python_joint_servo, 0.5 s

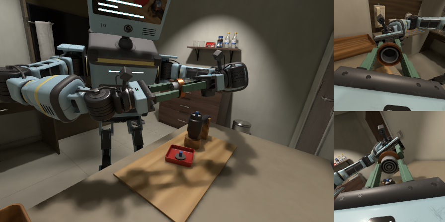R joints 112 26 -88 84 16 34 84, 565 81 280, -1 98 19, 97 6 -24, 42. L joints 119 50 -84 88 -19 54 97, 566 114 287, 0 -98 -20, -99 4 -15, 58. Torso joints 366. Base. Camera 1013 -116 375, -87 37 -32, 36 93 9
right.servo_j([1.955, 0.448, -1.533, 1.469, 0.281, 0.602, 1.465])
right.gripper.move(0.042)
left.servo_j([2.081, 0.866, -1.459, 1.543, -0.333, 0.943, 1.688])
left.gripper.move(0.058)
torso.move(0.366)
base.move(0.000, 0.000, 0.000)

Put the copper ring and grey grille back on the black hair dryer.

right.servo_j([1.955, 0.448, -1.533, 1.470, 0.281, 0.601, 1.465])
right.gripper.move(0.033)
left.gripper.move(0.081)
